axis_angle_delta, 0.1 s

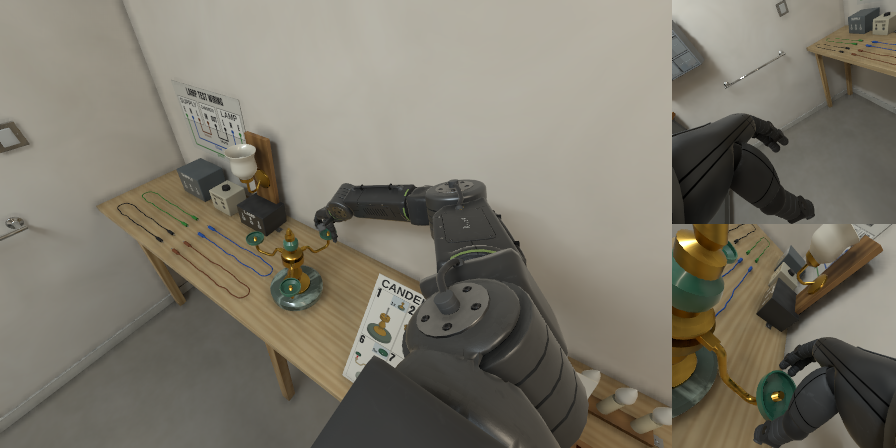R 520 -568 987, -4 -9 -100, 96 -28 -2, 65, tips 12 0 104, 20 78 105, 5 78 105, -9 34 50, -18 34 45. L 403 300 1098, 0 -27 -96, -100 -1 0, 65, tips 13 -1 104, 20 -78 106, 5 -78 105, -8 -34 55, -18 -33 50. Base. Head -53 41. Camera 104 -67 1595, 45 -60 -66, -79 -61 0

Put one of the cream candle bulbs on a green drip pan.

right position: 0.0 0.0 0.3; gripper: 6.6; thumb: 0.0 0.0 0.0; index: 0.0 0.1 0.0; middle: 0.0 0.1 0.0; ring: 0.0 -0.1 0.3; little: 0.0 0.0 0.1
left position: 0.0 0.0 0.0; gripper: 6.5; thumb: 0.0 0.0 0.0; index: 0.0 0.1 0.0; middle: 0.0 0.0 0.0; ring: 0.0 0.0 0.0; little: 0.0 0.0 0.0
base: 0.0 0.0 0.0
